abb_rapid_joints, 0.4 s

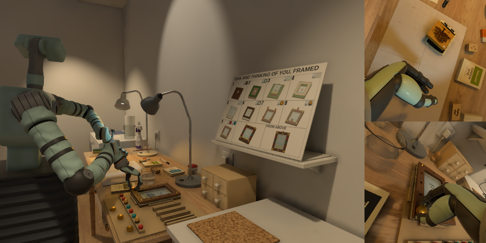R joints 29 30 -50 115 44 -123 126, 417 -131 45, 0 2 -100, 91 -42 -1, 14, tips 11 25 105, 19 51 105, 3 53 105. L joints 62 67 -87 128 54 -88 -86, 447 242 112, 90 -15 -42, 33 -41 85, 13, tips 10 -16 105, 17 -43 105, 3 -42 105. Torso joints 269. Base. Camera 198 -1168 445, 41 91 -9, 91 -41 -1
T_ROB_R: MoveAbsJ [29.1,30.0,-50.2,114.6,43.5,-123.0,126.1], vmax, fine, tool0;
T_ROB_R: g_MoveTo 13.9;
T_ROB_R: Set_thumb [11.1,25.4,104.6];
T_ROB_R: Set_index [19.2,51.3,105.1];
T_ROB_R: Set_middle [3.4,52.6,104.8];
T_ROB_L: MoveAbsJ [61.8,67.2,-87.0,128.3,53.9,-88.2,-85.9], vmax, fine, tool0;
T_ROB_L: g_MoveTo 13.5;
T_ROB_L: Set_thumb [10.0,-16.3,105.0];
T_ROB_L: Set_index [17.2,-43.1,105.5];
T_ROB_L: Set_middle [2.7,-41.6,104.8];
Set_torso [269.3];
Set_base [0.0,0.0,0.0];

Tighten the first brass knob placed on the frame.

T_ROB_R: MoveAbsJ [26.5,23.1,-46.2,111.8,43.4,-134.1,134.0], vmax, fine, tool0;
T_ROB_R: g_MoveTo 0.2;
T_ROB_R: Set_thumb [16.7,43.4,98.6];
T_ROB_R: Set_index [17.5,40.9,101.5];
T_ROB_R: Set_middle [3.6,46.6,102.6];
T_ROB_L: MoveAbsJ [61.8,67.2,-87.0,128.4,53.9,-88.2,-85.9], vmax, fine, tool0;
T_ROB_L: g_MoveTo 13.2;
T_ROB_L: Set_thumb [10.0,-16.1,105.0];
T_ROB_L: Set_index [17.2,-42.4,105.2];
T_ROB_L: Set_middle [3.1,-41.0,104.6];
